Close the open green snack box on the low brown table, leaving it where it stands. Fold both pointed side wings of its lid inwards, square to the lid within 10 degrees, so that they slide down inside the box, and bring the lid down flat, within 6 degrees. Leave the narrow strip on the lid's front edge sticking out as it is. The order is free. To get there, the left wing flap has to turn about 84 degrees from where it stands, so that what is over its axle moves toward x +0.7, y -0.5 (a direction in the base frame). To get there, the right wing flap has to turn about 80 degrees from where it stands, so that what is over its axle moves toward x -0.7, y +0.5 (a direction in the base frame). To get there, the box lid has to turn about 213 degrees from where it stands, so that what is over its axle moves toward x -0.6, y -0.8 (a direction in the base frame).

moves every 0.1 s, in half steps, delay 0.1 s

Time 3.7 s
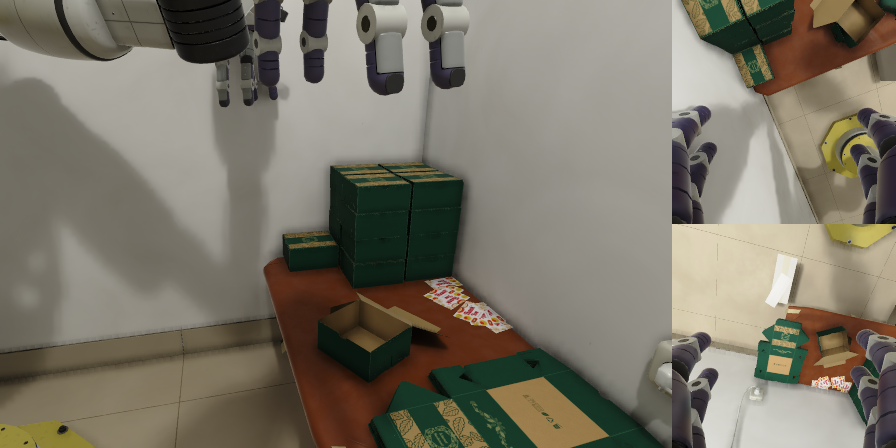C520 R500501357507600502451502587202t529383735i529616735m471616735r471384735e416435269 L444519534507600498489499401201t529617735i529383734m471383734r471617734e448483428

R493568517504440476500 L641504515503482473500e498506499
R495574522503438473500 L638506516503482473500e498520499
R496582526501432470500 L640510517503480471500
R495586528500432468500 L633512514505480472500e494530493
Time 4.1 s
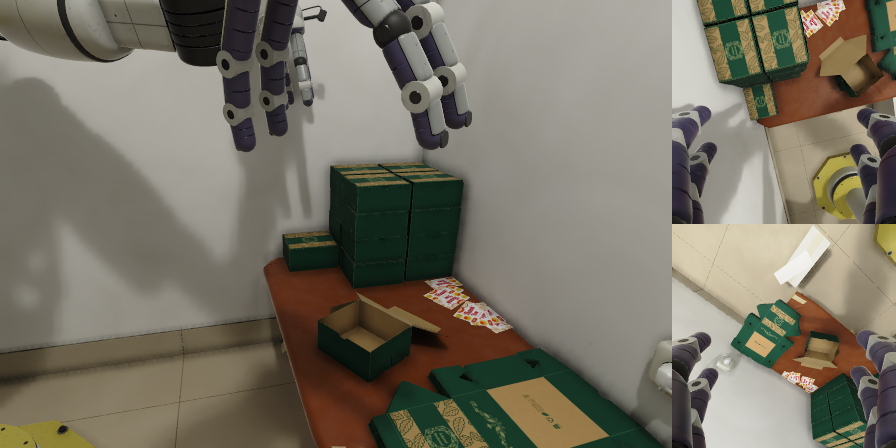C520 R500515361523597509420513558202t529383735i529617735m471616735r471384735e414444257 L474520537520598500504499400201t529617735i529383734m471383734r471617734e449484429

R494590530499428465500 L630514510507478473500e490546487
R496594535496426462500 L627518502509474473500e485572485
R497596538495424459500 L624520493509474473500e479586483
R496600542492426456500 L614522480509472473500e471606481
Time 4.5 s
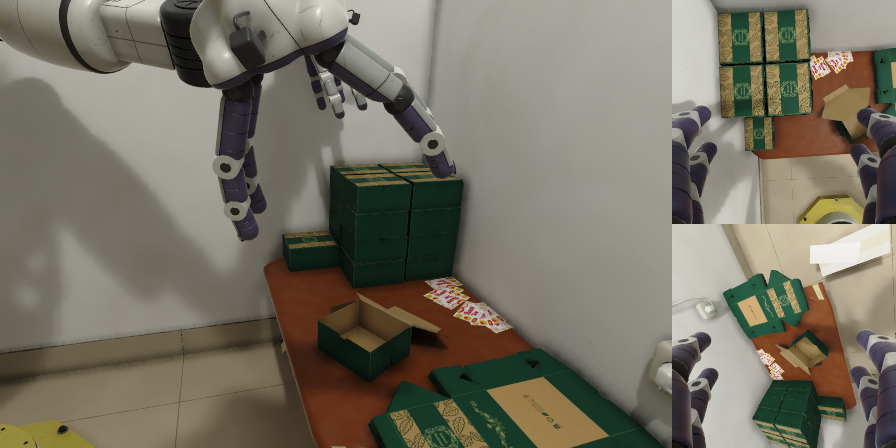C520 R500536369540589523409540503202t529383735i529617735m471617735r471383735e412457246 L505523539534594508524500403201t529617735i529383734m471383734r471617734e448492430

R497590540493432458500 L601524470508472475500e466600477
R495558528496458472500 L563518478506482481500e470588488
R499520508502486490500 L525508491e482572512
Le490566530
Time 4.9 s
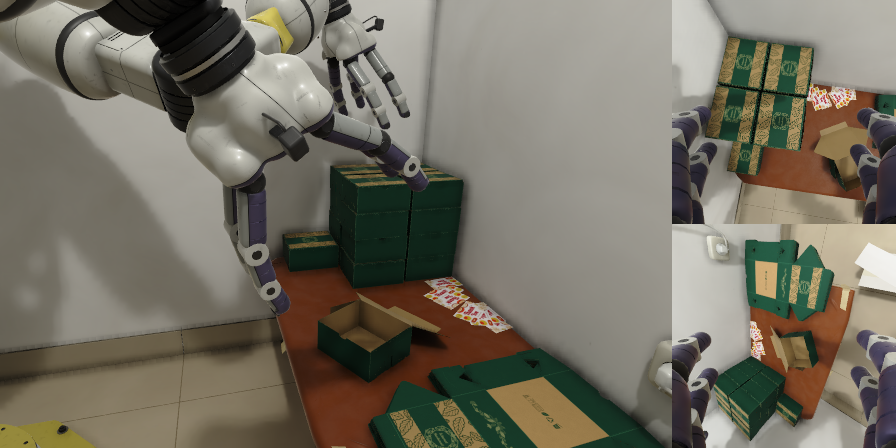C520 R500551377549580536427560466202t529383735i529617735m471617735r471383735e411469241 L523527535540589519541501409201t529617735i529383735m471383735r471617734e443510428

Le492562540
Le494558545
Le495552548
Le494550552
